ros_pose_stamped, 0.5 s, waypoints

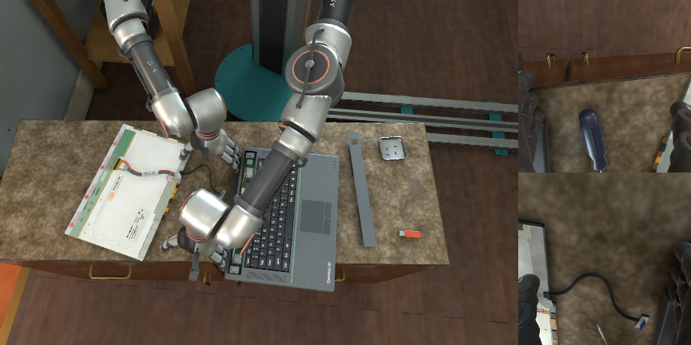R 568 154 673, 10 -5 -99, -42 91 -8, 126, tips 0 -75 145, 23 74 147, 0 74 147, -23 74 147. L 800 263 689, 26 -12 -96, 37 -91 21, 126, tips 0 76 145, 23 -73 147, 0 -73 147, -23 -72 148. Base. Camera 840 472 1568, -32 -19 -93, -50 86 -1
right_pose: {position: {x: 0.5677, y: 0.1536, z: 0.6729}, orientation: {x: -0.215, y: 0.975, z: -0.033, w: 0.045}}
right_gripper: {position: 0.1261}
right_thumb: {thumb_x: 0.0000, thumb_y: -0.0753, thumb_z: 0.1451}
right_index: {index_x: 0.0230, index_y: 0.0737, index_z: 0.1467}
right_middle: {middle_x: 0.0000, middle_y: 0.0737, middle_z: 0.1467}
right_ring: {ring_x: -0.0230, ring_y: 0.0737, ring_z: 0.1467}
left_pose: {position: {x: 0.8003, y: 0.2626, z: 0.6891}, orientation: {x: 0.969, y: 0.199, z: 0.117, w: 0.084}}
left_gripper: {position: 0.1261}
left_thumb: {thumb_x: 0.0000, thumb_y: 0.0757, thumb_z: 0.1449}
left_index: {index_x: 0.0230, index_y: -0.0733, index_z: 0.1469}
left_middle: {middle_x: 0.0000, middle_y: -0.0734, middle_z: 0.1468}
left_ring: {ring_x: -0.0230, ring_y: -0.0716, ring_z: 0.1476}
base: {forward: 0.0000, left: 0.0000, turn_left: 0.000}

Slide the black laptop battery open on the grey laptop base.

right_pose: {position: {x: 0.5442, y: 0.1532, z: 0.6750}, orientation: {x: -0.186, y: 0.981, z: -0.043, w: 0.015}}
right_index: {index_x: 0.0230, index_y: 0.0736, index_z: 0.1468}
right_middle: {middle_x: 0.0000, middle_y: 0.0736, middle_z: 0.1468}
right_ring: {ring_x: -0.0230, ring_y: 0.0736, ring_z: 0.1468}
left_pose: {position: {x: 0.7670, y: 0.2594, z: 0.6839}, orientation: {x: 0.965, y: 0.240, z: 0.037, w: 0.100}}
left_index: {index_x: 0.0230, index_y: -0.0754, index_z: 0.1460}
left_middle: {middle_x: 0.0000, middle_y: -0.0750, middle_z: 0.1458}
left_ring: {ring_x: -0.0230, ring_y: -0.0773, ring_z: 0.1452}
base: {forward: 0.0001, left: -0.0001, turn_left: -0.001}
